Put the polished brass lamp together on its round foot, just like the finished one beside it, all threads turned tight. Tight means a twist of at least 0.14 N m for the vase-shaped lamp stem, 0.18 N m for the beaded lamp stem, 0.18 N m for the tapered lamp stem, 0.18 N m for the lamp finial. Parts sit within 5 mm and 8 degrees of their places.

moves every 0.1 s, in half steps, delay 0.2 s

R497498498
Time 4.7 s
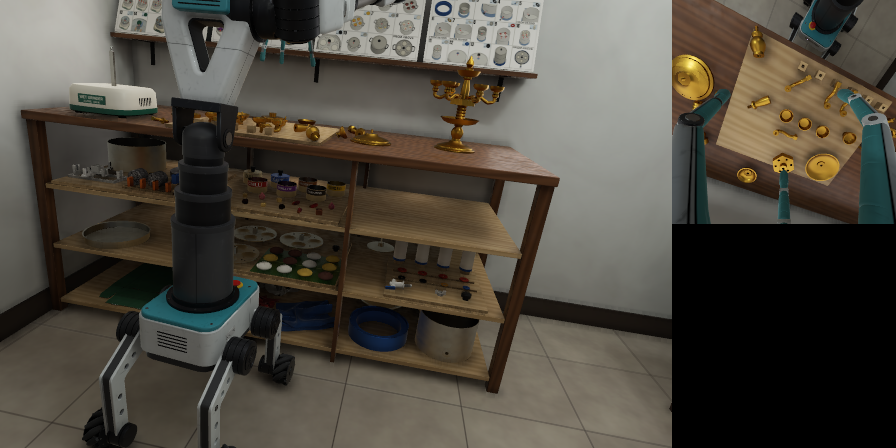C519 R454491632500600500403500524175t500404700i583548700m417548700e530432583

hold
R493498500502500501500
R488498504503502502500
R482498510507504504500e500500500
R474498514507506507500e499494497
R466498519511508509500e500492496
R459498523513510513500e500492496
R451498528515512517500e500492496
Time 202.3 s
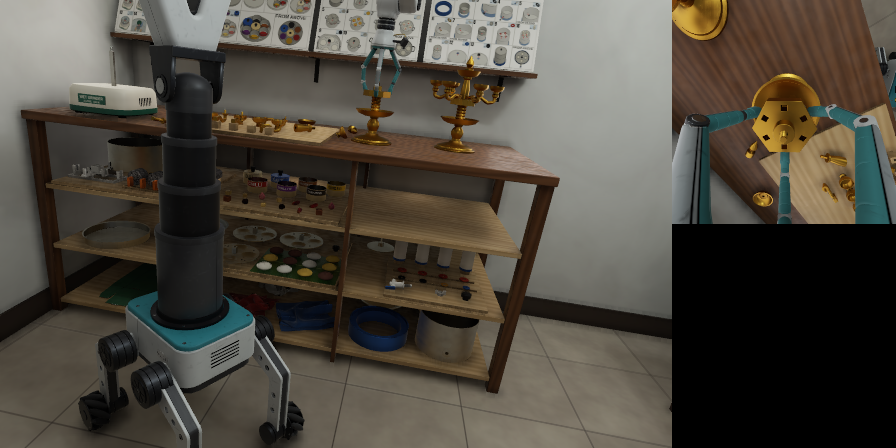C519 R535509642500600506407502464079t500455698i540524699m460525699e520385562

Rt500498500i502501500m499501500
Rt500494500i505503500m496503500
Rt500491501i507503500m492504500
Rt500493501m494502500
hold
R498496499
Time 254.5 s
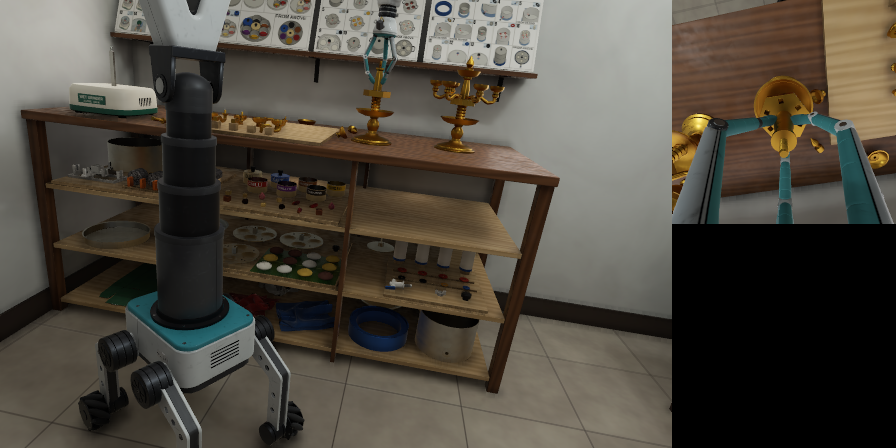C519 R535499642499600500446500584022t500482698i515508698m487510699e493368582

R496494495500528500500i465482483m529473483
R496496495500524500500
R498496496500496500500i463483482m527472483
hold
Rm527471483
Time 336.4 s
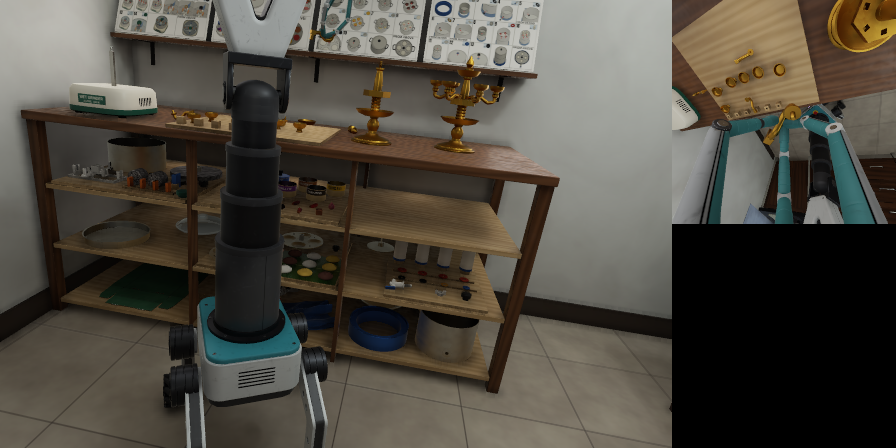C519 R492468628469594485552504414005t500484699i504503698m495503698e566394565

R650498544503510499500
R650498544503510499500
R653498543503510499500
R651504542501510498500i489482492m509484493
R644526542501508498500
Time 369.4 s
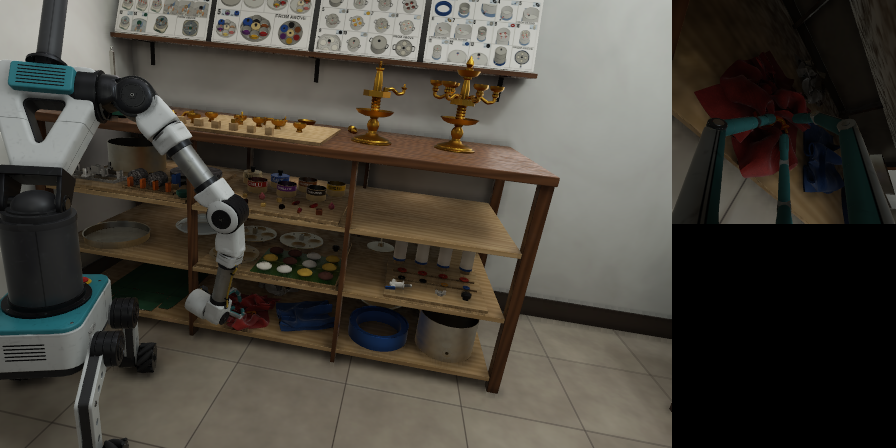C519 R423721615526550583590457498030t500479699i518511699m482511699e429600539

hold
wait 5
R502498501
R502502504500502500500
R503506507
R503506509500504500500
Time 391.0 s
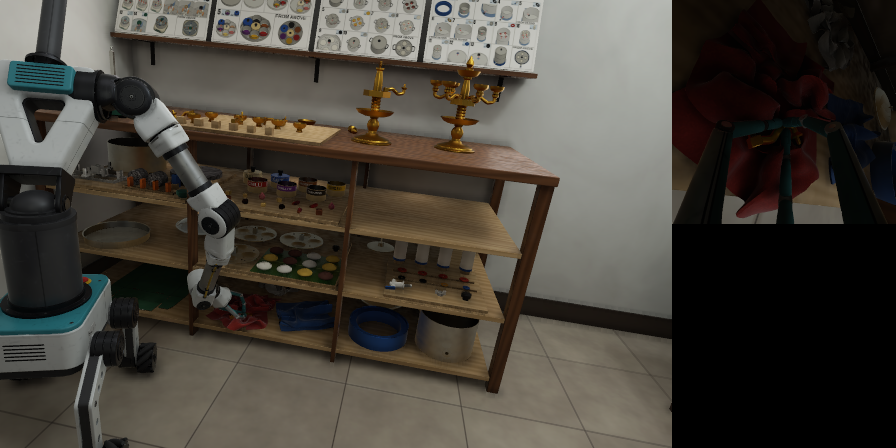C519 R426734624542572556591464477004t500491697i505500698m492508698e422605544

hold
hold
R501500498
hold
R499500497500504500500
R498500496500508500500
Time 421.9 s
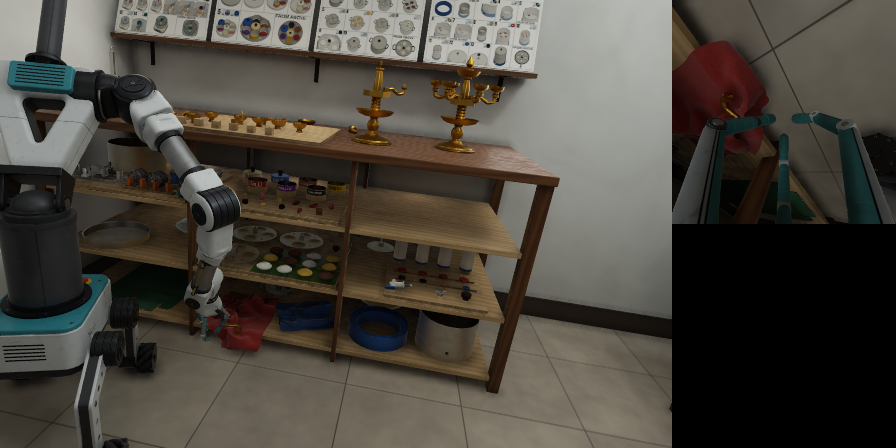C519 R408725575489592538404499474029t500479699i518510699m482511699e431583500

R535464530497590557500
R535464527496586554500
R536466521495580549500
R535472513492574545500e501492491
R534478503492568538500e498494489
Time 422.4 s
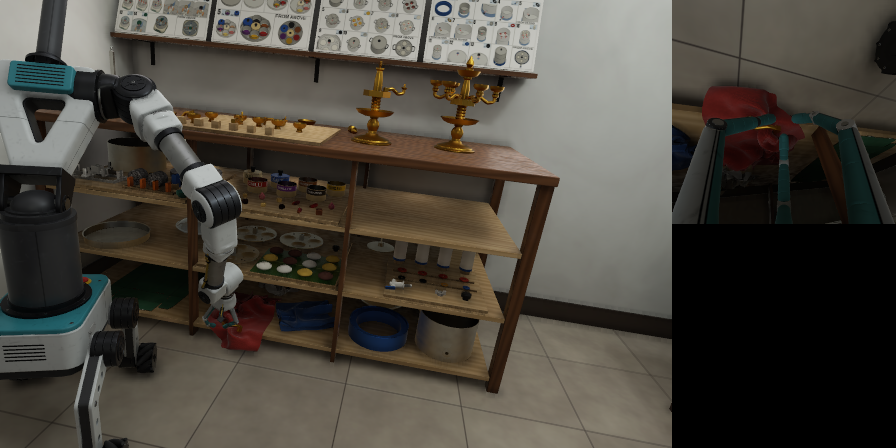C519 R416717582479586547422456545029t500479699i518510699m482511699e433579498

R533486493490560534500e497496491
R527490491490554527500e497496491
R525496487490546522500e499496494
R519498486491538518500e499496494
R515498488494530513500e499498497
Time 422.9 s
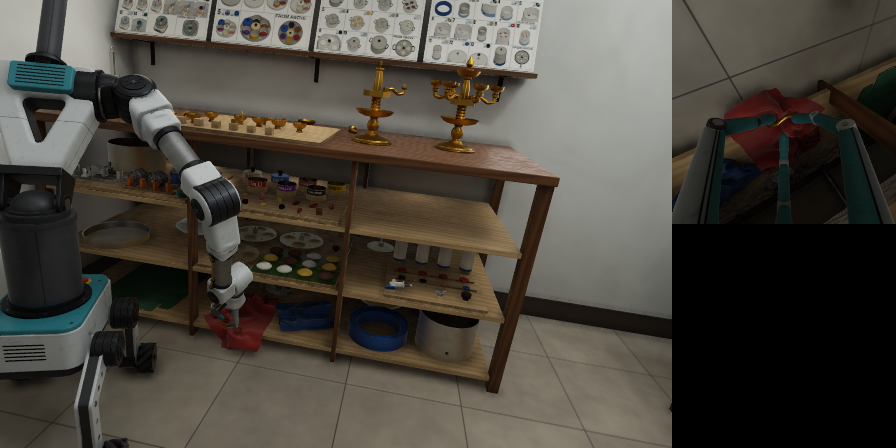C519 R423715581480584550459447574029t500479699i518510699m482511699e432577495

R511498490495520508500e498502499
Re500500500
R502498497499504502500
R498498499500502500500
hold
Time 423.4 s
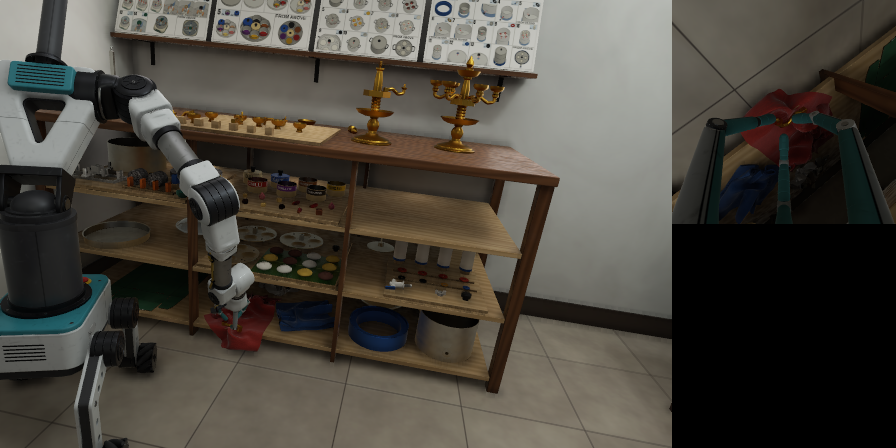C519 R425715579482585550471447580029t500479699i518510699m482511699e432577494

hold
hold
R497508515
R496520533498502499500
R494532551498504499500
R494536558497506498500
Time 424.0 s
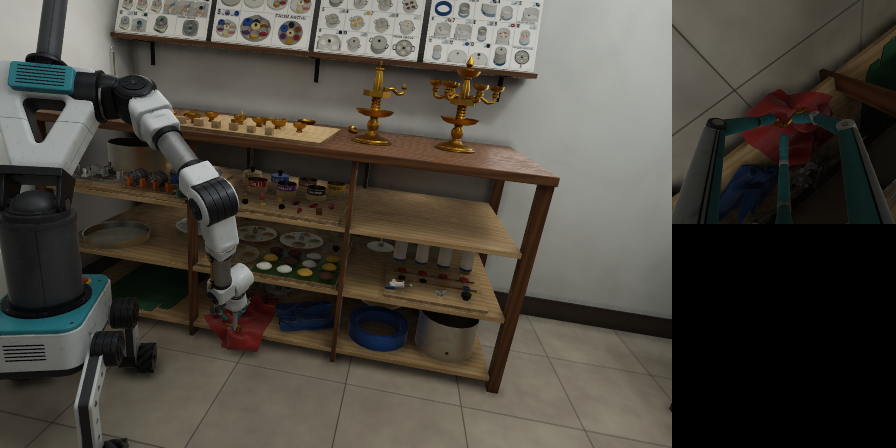C519 R424717582482585550472447580029t500479699i518510699m482511699e432579496

R492538561496506500500
R491538563494506498500
R488534563494506498500
R487528561495506497500
R488520552
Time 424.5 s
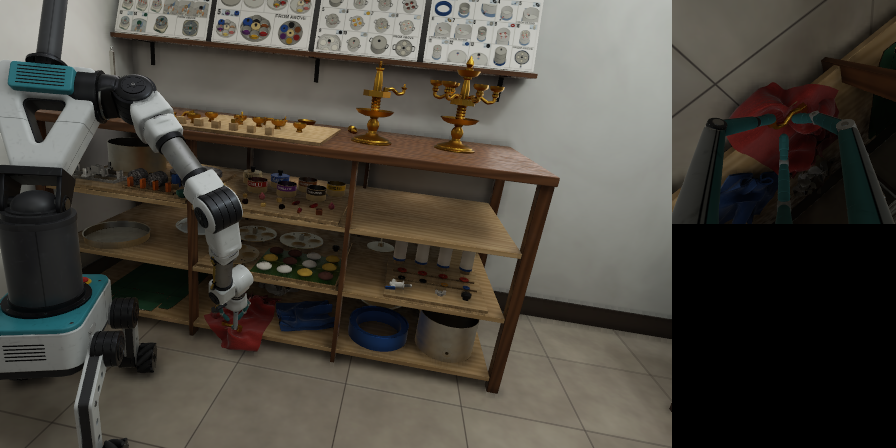C519 R423725594485586548475450583029t500479699i518510699m482511699e432588508

R490514538
R493508522498502499500
R496502509
hold
hold
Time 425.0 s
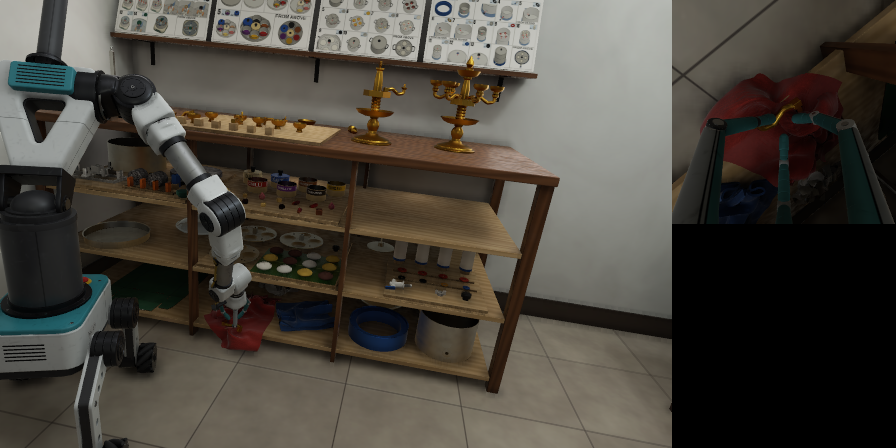C519 R421729603487588547476452584029t500479699i518510699m482511699e431592515

hold
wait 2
R499498502498498499500
R497502505494498498500
R496504509489496498500
R496506509486498496500
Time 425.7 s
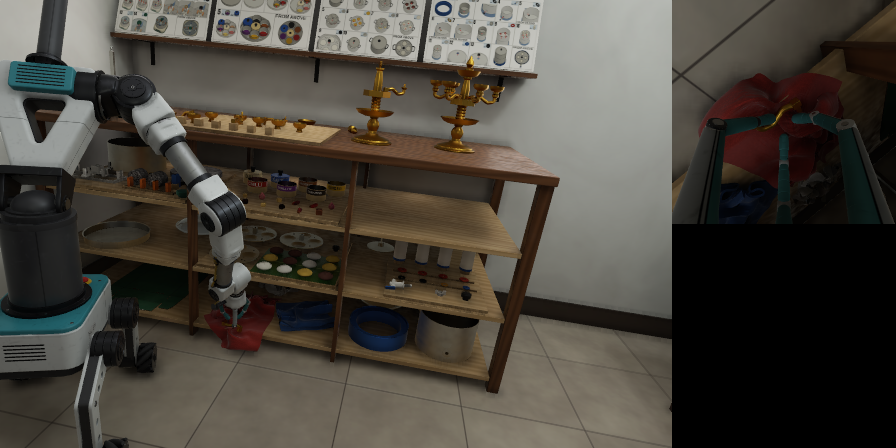C519 R421730603487589545476454585029t500479699i518510699m482511699e432591517

R497506508484498495500
R498508503483500494500
R501506503484500495500
R502506501488500497500
R500504500492500497500
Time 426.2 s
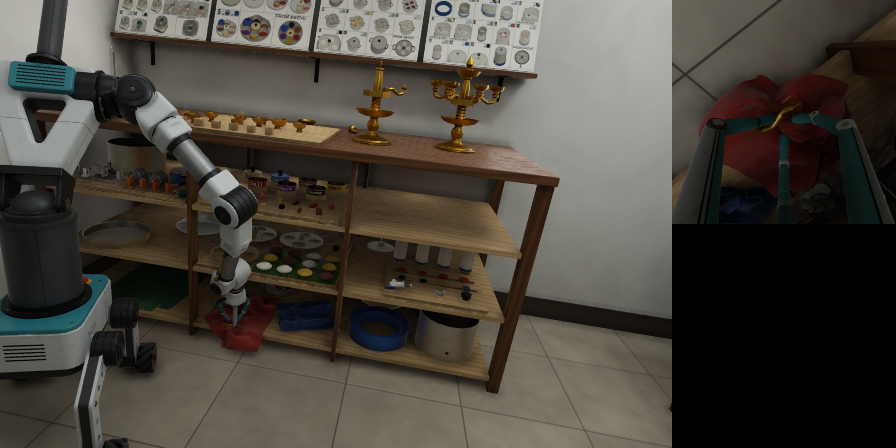C519 R421732604490593535473463589029t500479699i518510699m482511699e438589528

R498506499t500499501
R498506499
R498506499
R499496502
hold
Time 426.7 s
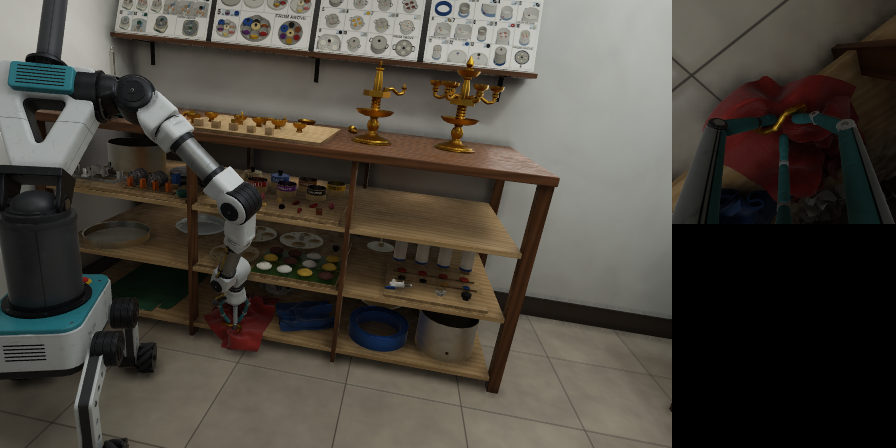C519 R421733604491594532473467591028t500481699i518510699m481511699e439588532

Rt500497501
Rt500497501
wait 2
R498500499500502500500t500499500i497498500m504498500
R499500497497506501500t500501500
R499502494i499500500m501500500
R500502493497504501500t500512496i487493495m513492495
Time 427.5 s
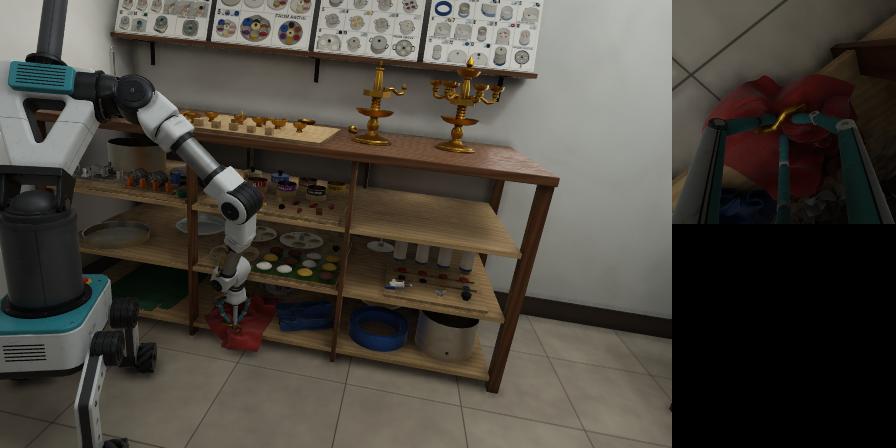C519 R421733604491594532474467591027t500479699i517509699m483510699e440588532

R499502490496502500500t500522492i474485488m526485488
R499500490t500523491i472484487m528484487
R499498490495500497500t500513497i487490495m513492495
R499500487494500498500t500502501i498496500m502498500
R500502488494500498500t500497502i502498501m498500501
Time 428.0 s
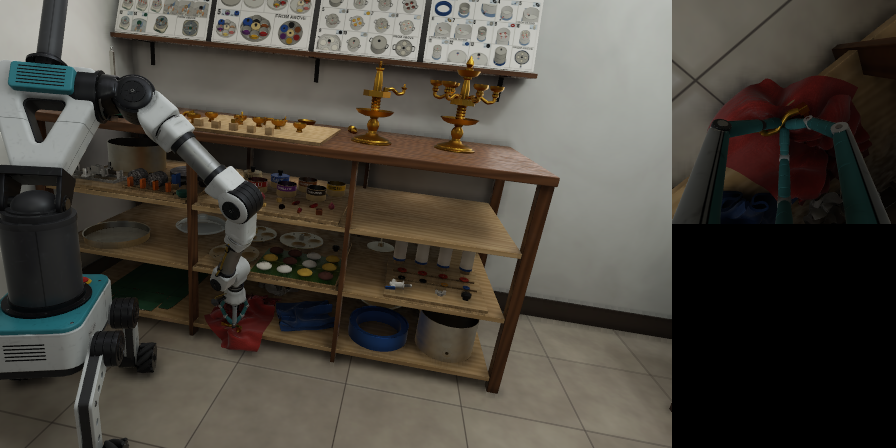C519 R421733603492595529476470592004t500491695i505506696m493505696e440587533

R499504487494500498500t500497502i503498501m498499501
R499504487t500497502i504498502m497500502
R499504490t500498502i504498502m497500502
Ri504498501m497500501
Ri503498501m498499501
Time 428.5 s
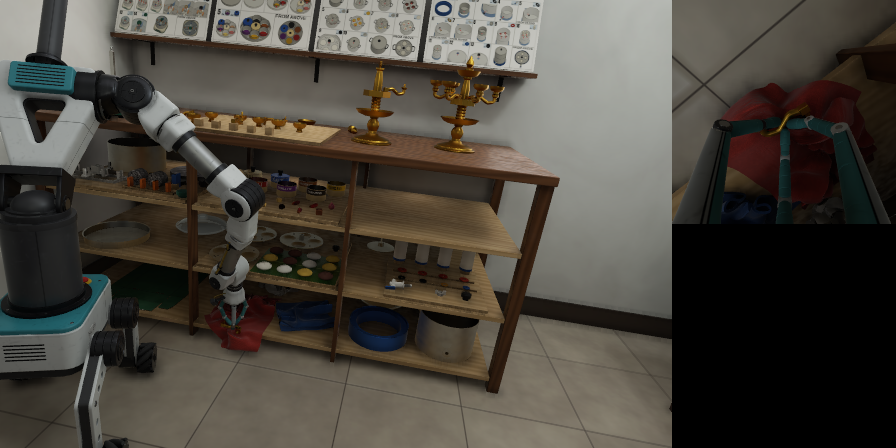C519 R421734600493596526476473593011t500487699i508508698m491507698e441587535

R499502497
hold
hold
R499502497498500499500m499499500
R499502494i501498500
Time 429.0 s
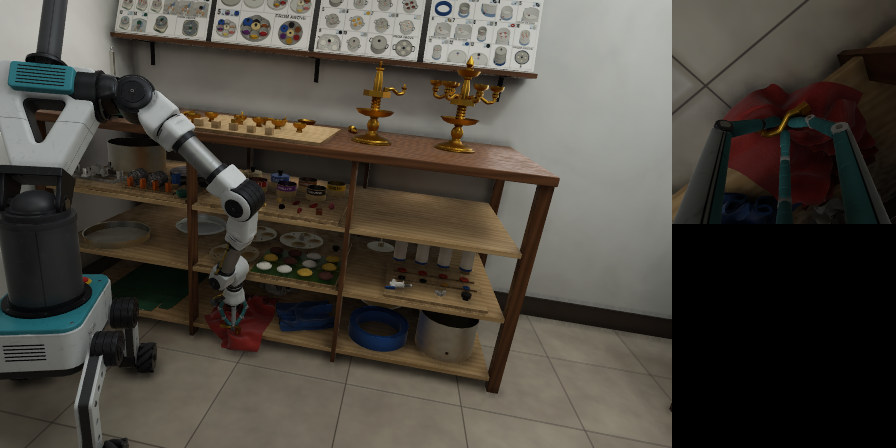C519 R421734600493596525475474593013t500487699i509508699m489508699e441587535

R500500493496500500500
R498502492494500498500
R500502493494500498500m499498500
R500502493
R500502493496500500500i501498500
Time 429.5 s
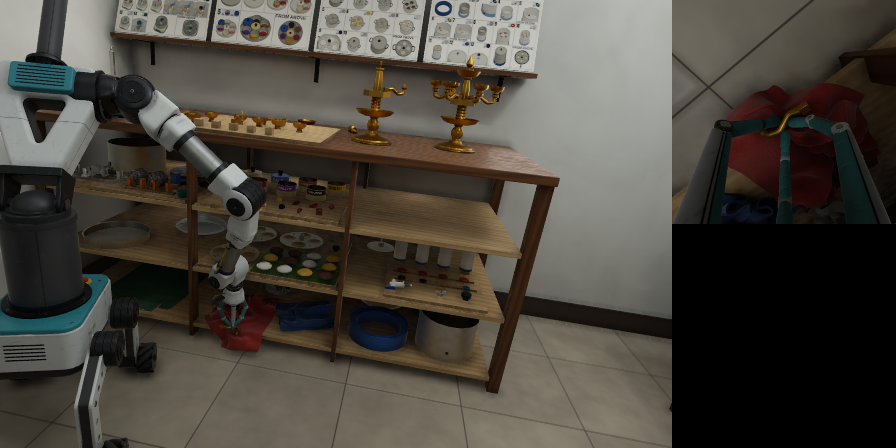C519 R421734599494597522475477594014t500487699i510509699m489509699e442586537

Ri501498500
hold
hold
hold
Rt500505499i497497499m503497499
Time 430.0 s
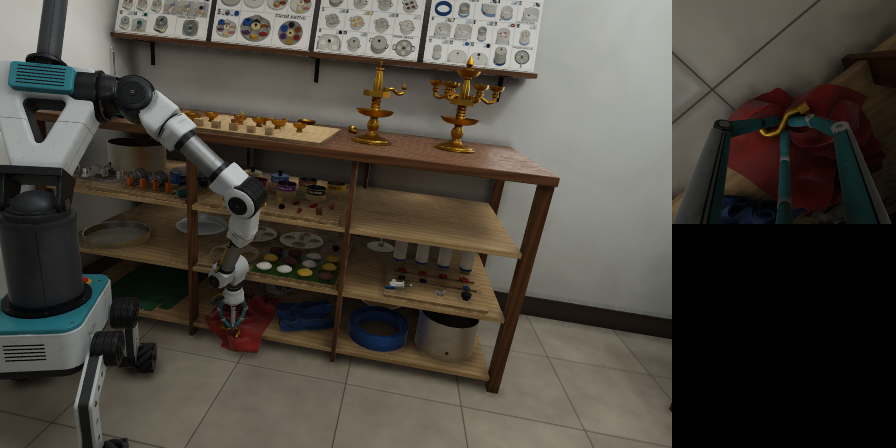C519 R421735598494598521475478594015t500485700i510508699m488508699e442586538

Rt500509497i492494497m508494497
Rt500513496i487490495m514491495
Rt500513495i486490494m514491494
Rt500513495
Rt500514495m511491495
hold
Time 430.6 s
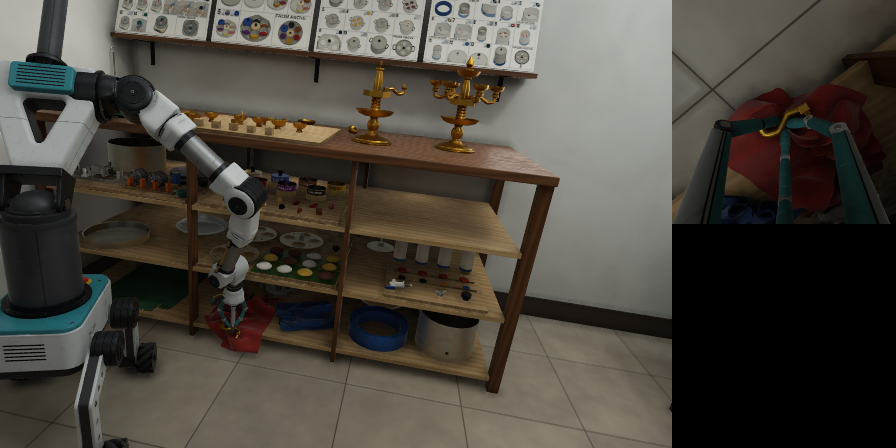C519 R421735598494598521475478594009t500487699i507506698m493507698e442586538

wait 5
R498494499
R499492497503500499500
R500488496504500500500
R500486493506500502500
R498482492508500503500
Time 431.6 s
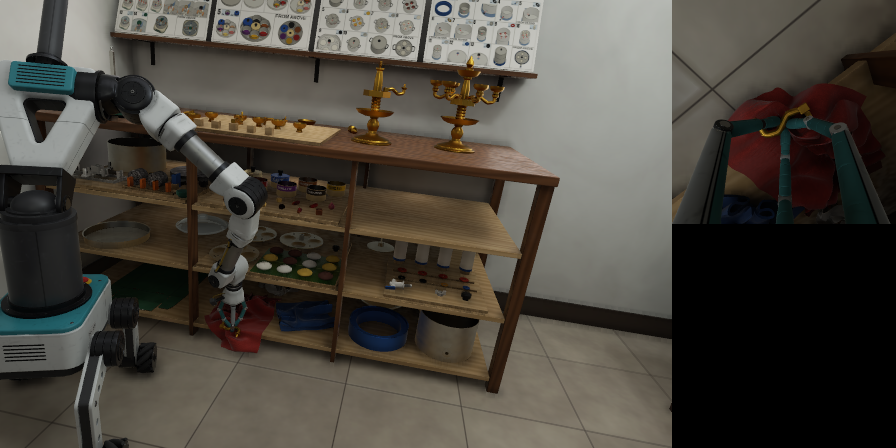C519 R421734598494597522475477594008t500487699i506506698m493507698e442585537

R498478484508500503500
R497472479506500502500
R498468477506500502500
R496466473
R497468472
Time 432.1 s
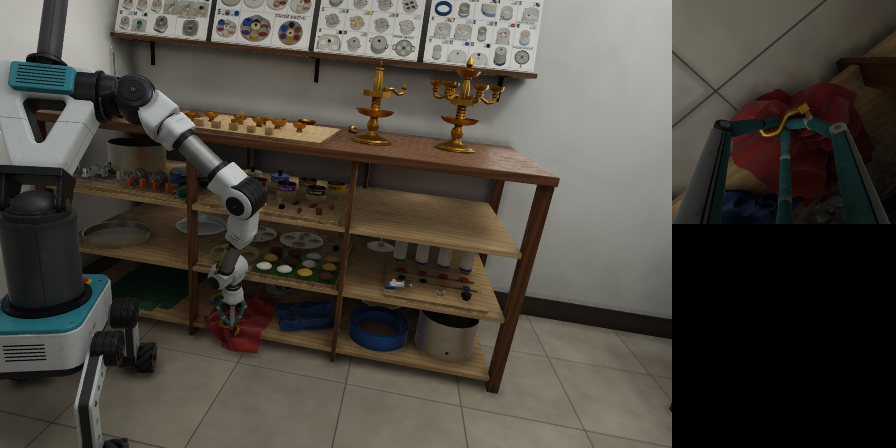C519 R421730595492596526476473593008t500487699i506507698m493507698e443583530

R496472476
R499478480
hold
R500492493
hold
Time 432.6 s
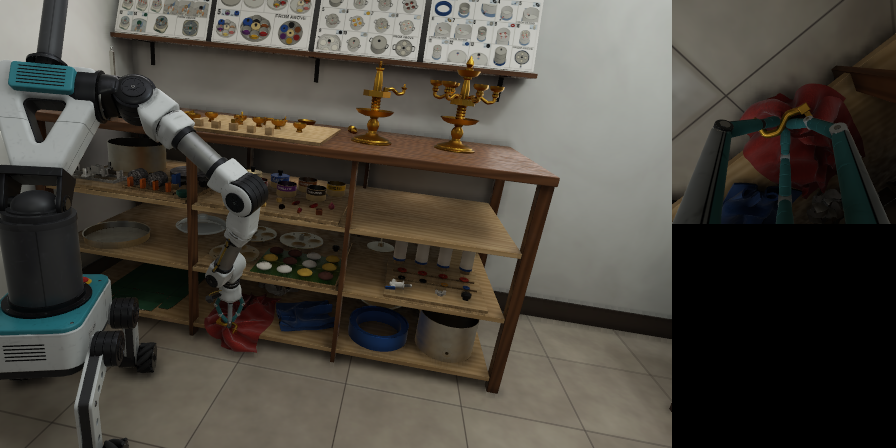C519 R420725591492596527476472593008t500487699i506507698m493507698e444579524

hold
hold
hold
hold
R499496497
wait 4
R501500503
R501504510501500498500
R503512518
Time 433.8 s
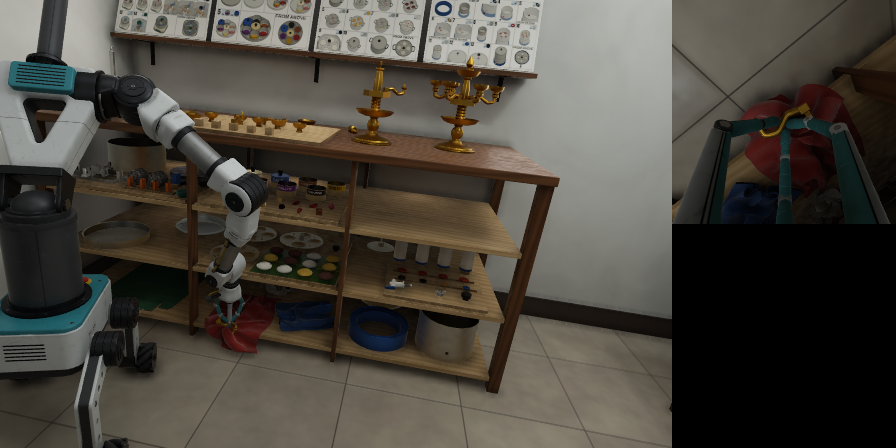C519 R420725590492596527476472593008t500487699i506507698m493507698e444579524

R503518525
R505524529498500499500
R502526530
R504524527496500500500
R501522520494500498500
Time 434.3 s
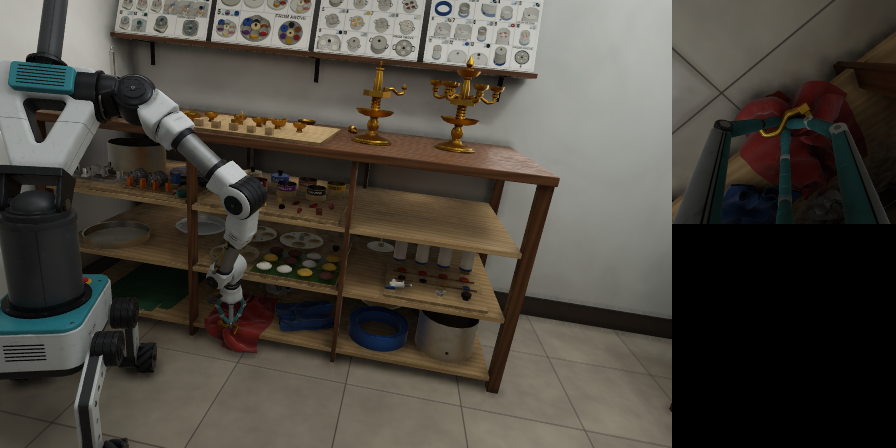C519 R421729595493596527476472593008t500487699i506507698m493507698e442583529

R502516516494500498500
R502512508495500497500
R501506506497500498500
R499504502497500498500
hold
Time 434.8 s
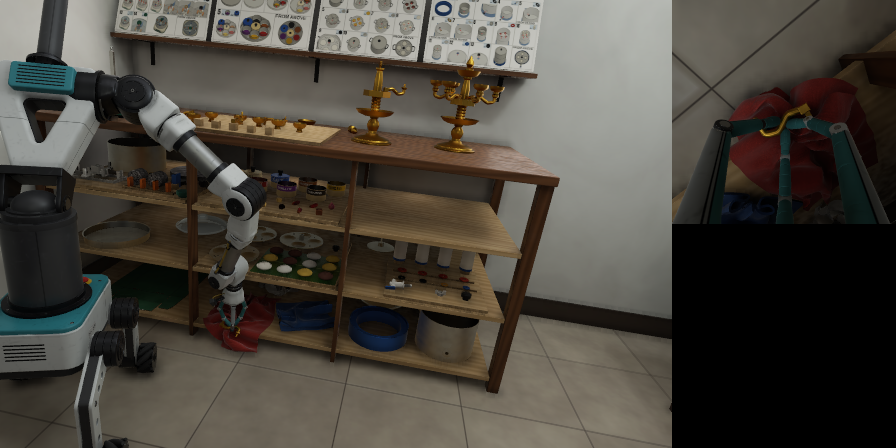C519 R421734599494597523475476594008t500487699i506506698m493507698e442586535

hold
hold
hold
R500496500
hold
hold
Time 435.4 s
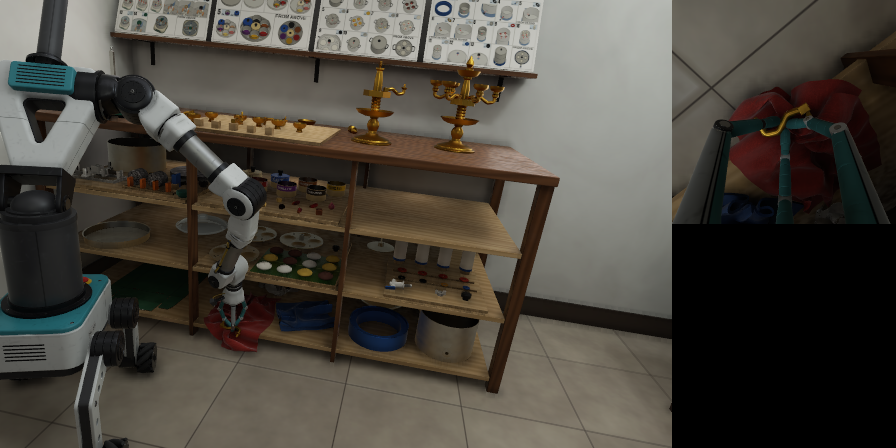C519 R421734599494597522475477594008t500487699i506506698m493507698e442586537

hold
hold
R500496500
hold
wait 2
Rt500512496i490492496m510492496
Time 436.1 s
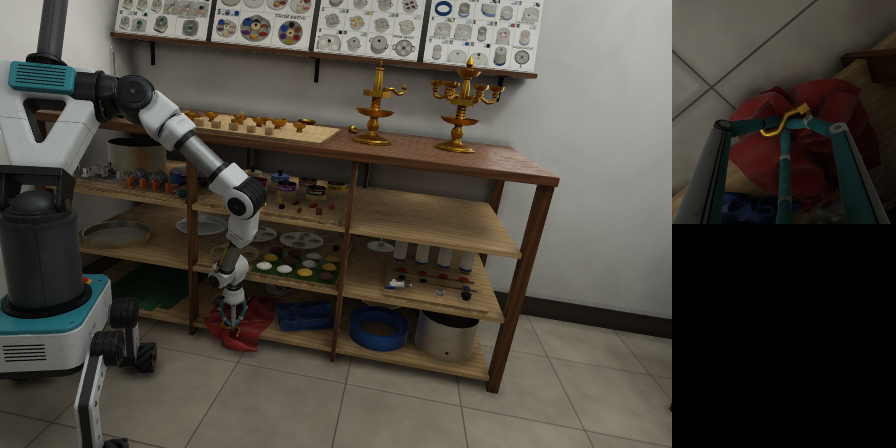C519 R421734599494597522475477594008t500487699i506506698m493507698e442586537

Rt500511497i492493497m508493497
Rt500510497i493493497m507494497
Rt500509498i495494498m505494498
Rt500508497i496495498m504495498
Rt500507498i497496499m502496499
Rt500506498i499497499m501497499
Ri499497500
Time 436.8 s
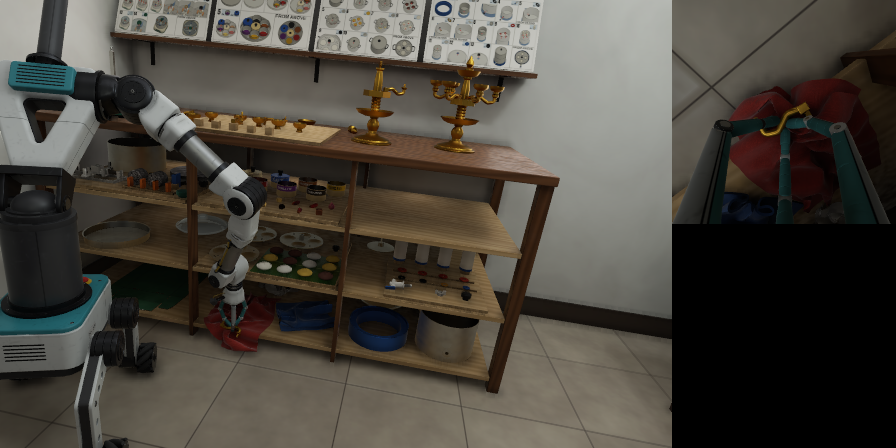C519 R421734599494597522475477594009t500486700i506506698m493507698e442586537

Rm501497500
hold
hold
R499498497t500505499i500498500m500498500
R498498496502500501500i501498500m499498500
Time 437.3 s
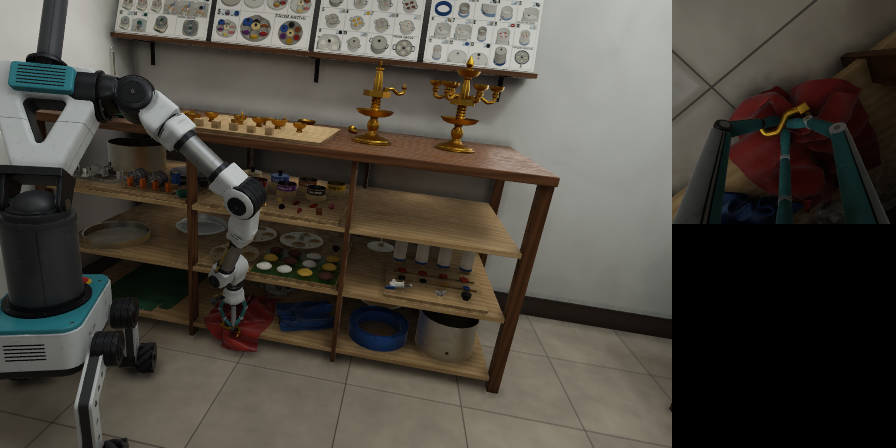C519 R421734599494597522475477594010t500486700i507506698m492507699e442586537

R498498496504500500500t500504499m498498500
R499494497508500503500i502499500
R499490497511502502500m498499500
R502486497512500503500t500504499i502499501
R499484497512500503500
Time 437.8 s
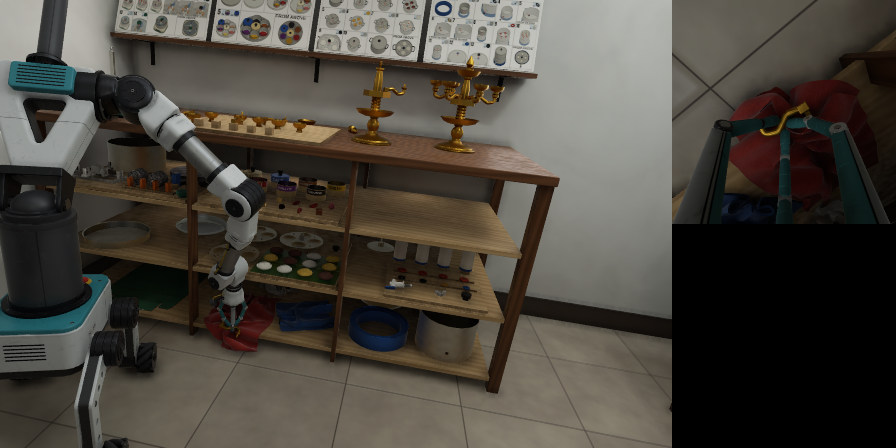C519 R421733599493596527476473593011t500486700i508506698m491507699e441586533

R502484497512500503500
R499486497511500502500t500499500i502501500m499500500
R499490497508500503500t500499500
hold
hold
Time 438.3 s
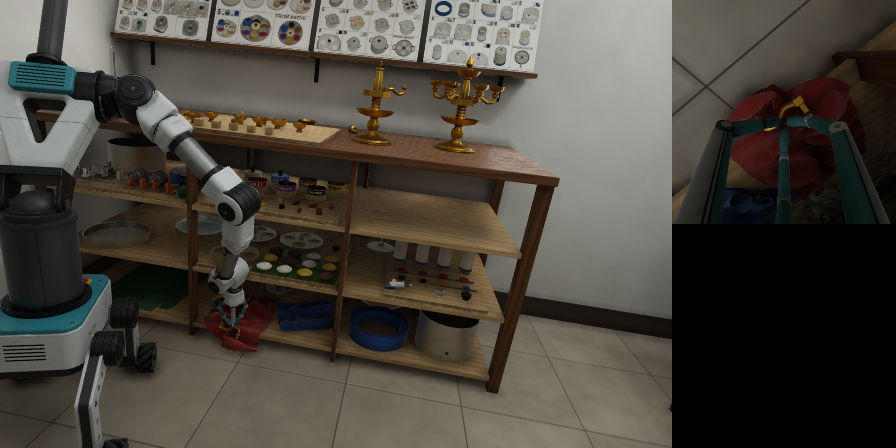C519 R421731599491594534476465591013t500487699i511506699m489507699e439587525

hold
hold
R500496500
hold
hold
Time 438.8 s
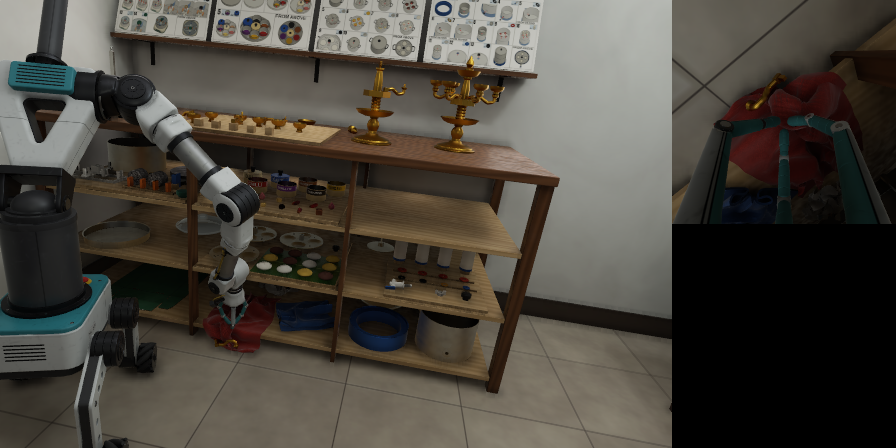C519 R421731599491594534476465591013t500487699i511507699m489507699e439587524

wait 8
R496496483507486493500t500496500i503502500m496502500
R494496468512474484500t500492500i507504500m492504500
R494500453517462478500t500492500i507504500
R496504457521458475500
R499510461521456471500
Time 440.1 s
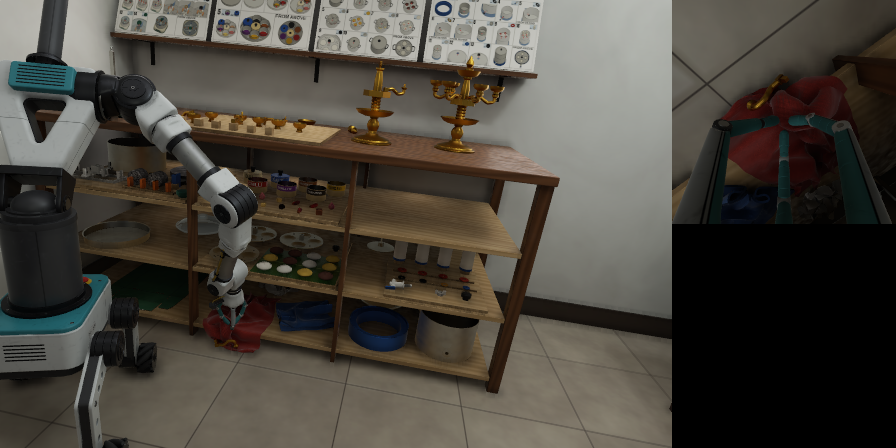C519 R421730596492593537466463586024t500481699i515509699m484509699e435588516

R499514464521456471500
R501518465521456468500
R503522466519458470500
R503526466517462470500
R502526471515468474500
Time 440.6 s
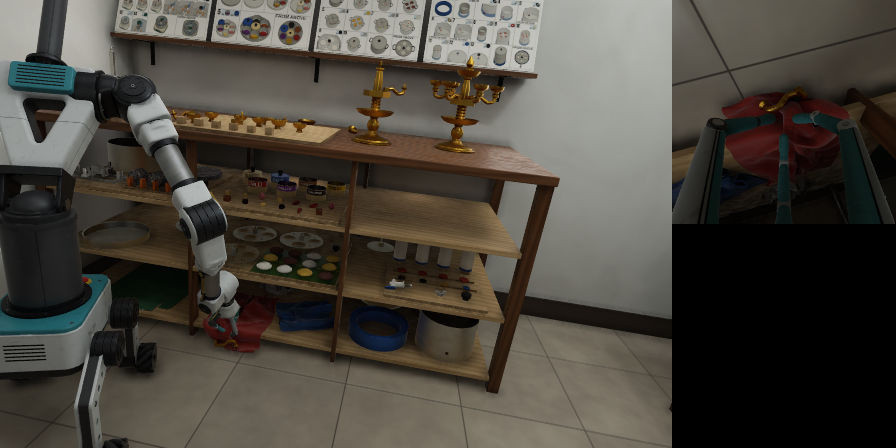C519 R421733589498588548432463563030t500478699i518511699m481511699e414597499

R500518478509480482500
R500508488
hold
hold
hold
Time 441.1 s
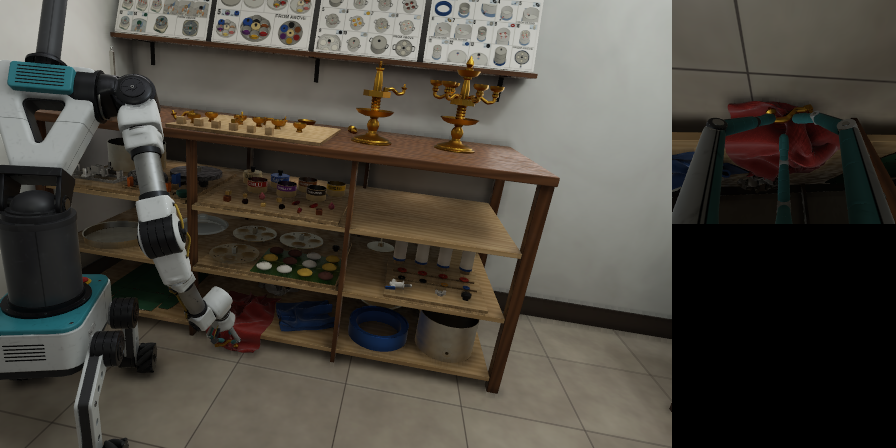C519 R421737584501584554417470547030t500478699i518511699m481511699e398604496

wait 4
R499498502
hold
hold
R500496500
hold
hold
R500512507501500498500
R499524516
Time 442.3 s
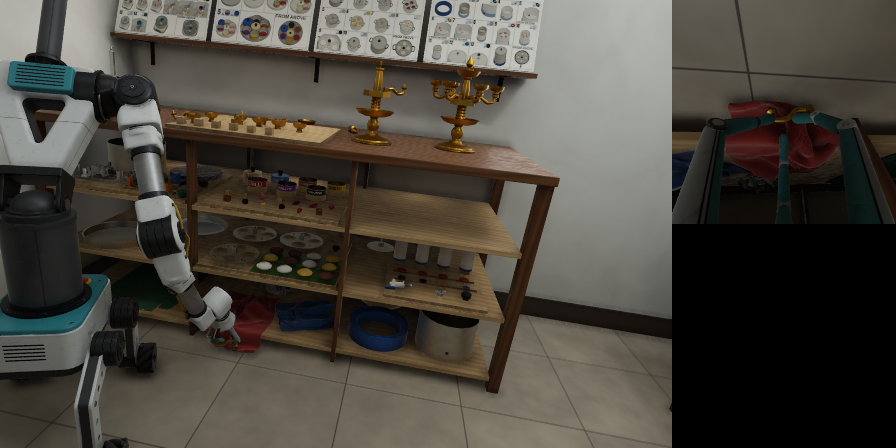C519 R421737584501584554417470547030t500478699i518511699m481511699e399604496

R498534522
R497530519499500497500
R499522513
R499512509
hold
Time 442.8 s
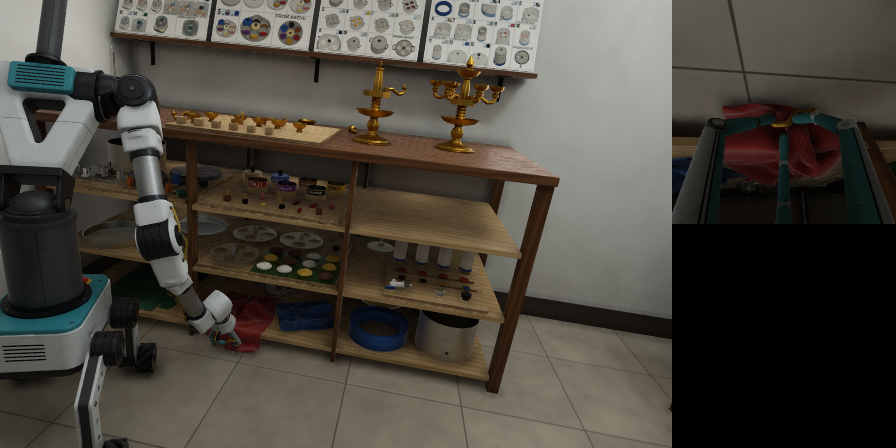C519 R421743588502584555417471547030t500478699i518511699m481511699e394609502

hold
hold
R500498500
Rt500505500i496498500m504498500
hold
R500498500500502500500t500505500i496498500
